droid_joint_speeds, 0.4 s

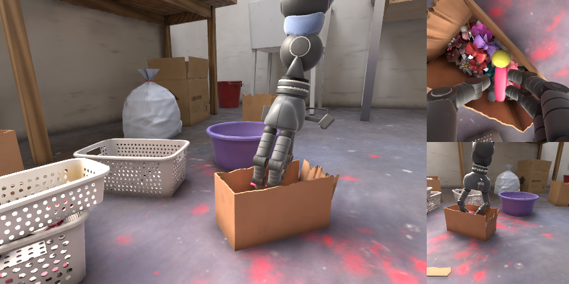R joints 90 33 -111 85 -59 -7 99, 905 -192 95, 22 5 -98, 71 68 19, 27, tips 0 -25 177, 15 25 178, -15 24 178. Torso joints 11. Camera 1135 235 309, -23 -94 -26, -97 25 -3

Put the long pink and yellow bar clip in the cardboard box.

[0.00, 0.00, 0.00, 0.00, 0.00, 0.00, 0.00, 0.80, 0.000, -0.005, 0.000, 0.000, 0.005, 0.000, 0.000, 0.005, 0.000, 0.000]
